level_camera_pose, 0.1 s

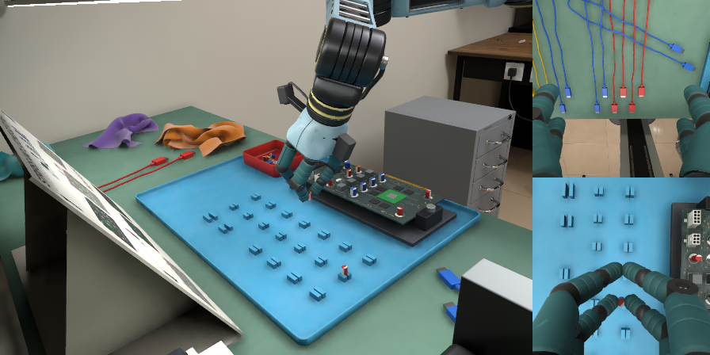R 27 291 574, -28 91 32, 77 1 64, 0, tips 19 -5 131, 19 8 131, -19 10 132, -19 -10 132. L 303 114 265, 0 100 0, -59 0 81, 112, tips 19 66 131, 19 -66 131, -19 -66 131, -19 66 131. Base. Camera 381, -4 43 90, 100 9 0
R507573394472591532577501564000t500500500i500500500m500500500r500500500 L576529316500600500441500581112t500500500i500500500m500500500r500500500 B500500500

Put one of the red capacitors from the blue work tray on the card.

R509573398461591515535500594000t500502499i500498499m500496499r500503499
